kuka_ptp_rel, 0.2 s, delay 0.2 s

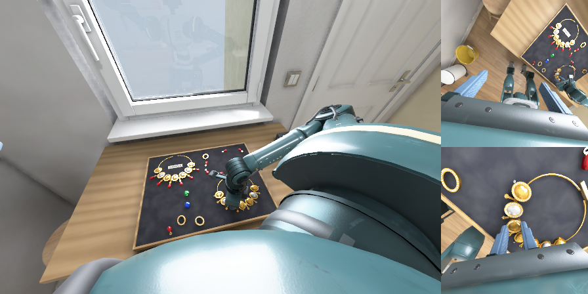R joints 54 69 -96 131 -129 70 33, 265 -258 846, 1 -1 -100, 60 -80 1, 27. L joints 136 37 -104 100 -52 98 -119, 389 150 1277, 0 0 -100, 0 -100 0, 110. Torso joints 471. Base. Head -39 44. Camera 93 -52 1403, 56 -46 -69, -63 -77 0

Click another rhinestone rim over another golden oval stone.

R: PTP_REL {A1 1.22, A2 -2.26, A3 0.75, A4 0.39, A5 1.25, A6 2.33, A7 -0.94}
R: GRIP(45.5)
